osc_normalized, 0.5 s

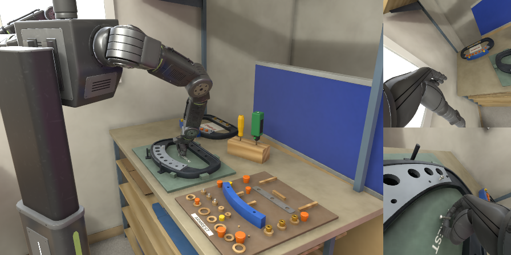R 529 -57 9, 4 -3 -100, 50 87 0, 0, tips 15 33 89, 16 43 91, 5 37 56, -8 35 49, -18 34 45. L 383 402 488, 1 0 -100, -100 0 -1, 81, tips 13 10 103, 18 -89 104, 3 -90 105, -11 -90 102, -24 -88 86. Base. Camera -530 -805 609, 79 52 -33, 54 -84 -2

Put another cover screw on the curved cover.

[0.000, 0.000, 0.000, 0.000, 0.000, 0.000, 0.82, -0.006, -0.059, 0.012, -0.010, 0.079, 0.014, 0.000, -0.001, 0.039, 0.000, -0.007, 0.034, 0.001, -0.005, 0.022, 0.000, 0.000, 0.000, 0.000, 0.000, 0.000, -1.00, 0.000, 0.000, 0.000, 0.000, 0.000, 0.000, 0.000, 0.000, 0.000, 0.000, 0.000, 0.000, 0.000, 0.000, 0.000, 0.000, 0.000, 0.000]
